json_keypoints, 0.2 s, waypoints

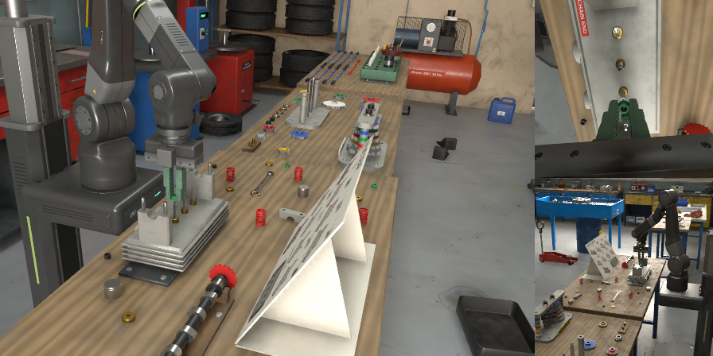R 359 -200 948, 0 0 -100, 100 1 0, 13. Base. Camera 797 -1052 1400, -25 88 -40, 96 29 5
{"arm": {"points": [358.7, -199.5, 1067.9, 342.2, -199.8, 947.9, 375.2, -199.5, 947.9]}, "base": [0.0, 0.0, 0.000]}

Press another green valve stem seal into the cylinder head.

{"arm": {"points": [358.2, -198.7, 1063.6, 347.8, -199.6, 943.6, 367.8, -199.3, 943.6]}, "base": [0.1, -0.8, 0.001]}
